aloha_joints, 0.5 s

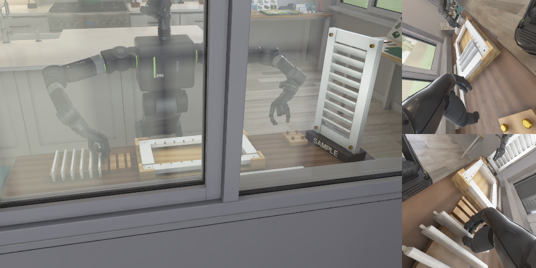R joints 66 75 -74 90 119 -60 -89, 448 -374 829, 21 -2 -98, 6 100 0, 8, tips 15 35 124, 24 57 126, 6 58 125, -10 40 66, -22 39 59. L joints 67 84 -67 87 126 -61 -100, 462 458 907, 42 5 -91, -12 99 0, 53, tips 15 -13 124, 24 -81 126, 6 -81 125, -10 -40 66, -22 -39 59. Torso joints 254. Base. Camera 1936 -357 1653, -86 25 -45, 27 96 1
[1.168, 1.472, -1.174, 1.526, 2.194, -1.062, -1.753, 0.55, 0.015, -0.013, 0.124, 0.024, -0.081, 0.126, 0.006, -0.081, 0.125, -0.010, -0.040, 0.066, -0.022, -0.039, 0.059, 1.150, 1.304, -1.296, 1.571, 2.080, -1.052, -1.556, 0.08, 0.015, 0.035, 0.124, 0.024, 0.057, 0.126, 0.006, 0.058, 0.125, -0.010, 0.040, 0.066, -0.022, 0.039, 0.059, 0.254, 0.000, 0.000, 0.000]

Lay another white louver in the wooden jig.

[1.168, 1.472, -1.174, 1.526, 2.193, -1.062, -1.753, 0.56, 0.015, -0.013, 0.124, 0.024, -0.080, 0.125, 0.006, -0.081, 0.126, -0.010, -0.039, 0.066, -0.021, -0.039, 0.059, 1.172, 1.317, -1.280, 1.590, 2.075, -1.081, -1.527, 0.00, 0.017, 0.052, 0.118, 0.022, 0.049, 0.123, 0.006, 0.051, 0.122, -0.010, 0.040, 0.060, -0.020, 0.040, 0.056, 0.254, 0.000, 0.000, 0.000]
